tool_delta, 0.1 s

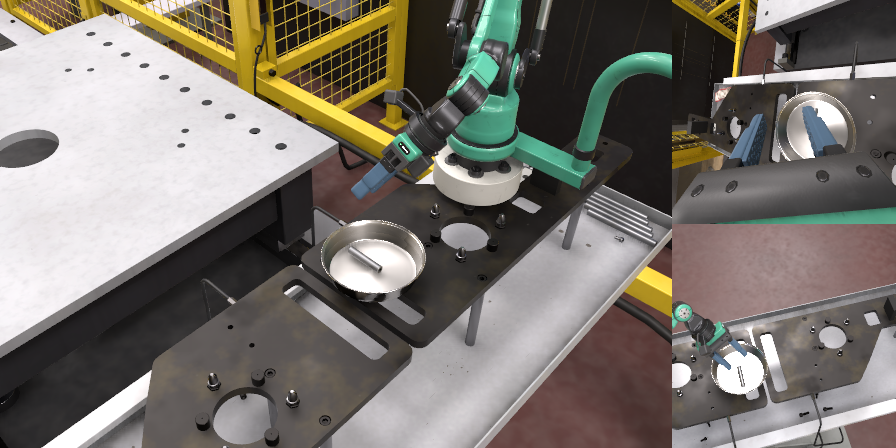R 38 577 726, -67 74 -7, 40 43 81, 40. Camera 726, -1 66 75, 100 1 0

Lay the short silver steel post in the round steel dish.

R509496487512493505500
